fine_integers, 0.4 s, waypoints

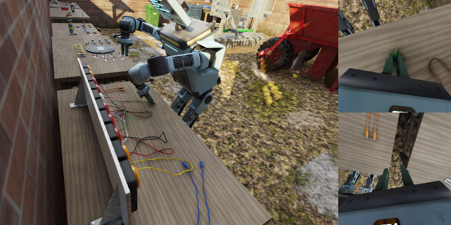R 385 -323 226, 8 2 -100, 42 -91 1, 32. L 331 90 19, -47 31 -83, 56 83 -1, 12. Base. Camera 786 1077 686, -43 -70 -57, -88 47 9
38520,-32297,22567,-30606,-6731,-1229,3178,33140,8992,1856,-7517,-24438,-2258,1184,0,0,0

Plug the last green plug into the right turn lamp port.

38523,-32277,22617,-30609,-6734,-1239,3178,37952,7844,12702,-12977,-23923,-1235,0,-4,7,1
